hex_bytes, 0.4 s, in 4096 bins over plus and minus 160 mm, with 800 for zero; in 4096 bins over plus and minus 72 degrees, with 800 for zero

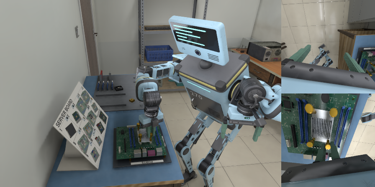R 46 656 771, 0 100 0, 89 0 46, 16. L 387 526 601, 1 100 0, -99 1 17, 110. Base. Camera 751, 0 48 88, 100 1 0

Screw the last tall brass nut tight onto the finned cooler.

7FE7FD7F5800800800C28800800800800800800000800800800
